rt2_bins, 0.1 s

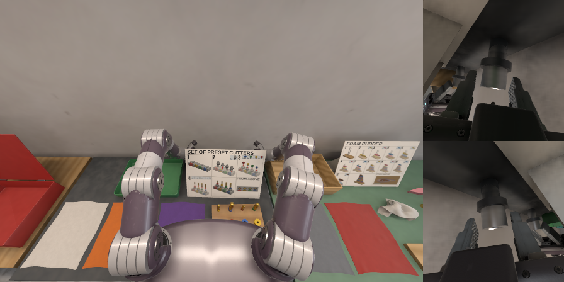R 560 -219 72, 35 65 -67, -88 47 -1, 50. L 567 48 70, 29 -72 -63, 93 36 1, 50. Base. Head 0 48. Camera 23 -1 838, 67 0 -74, 0 -100 0

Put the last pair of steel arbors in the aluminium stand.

0 129 129 127 128 128 128 121 128 127 127 128 128 128 121 128 128 128 128 128
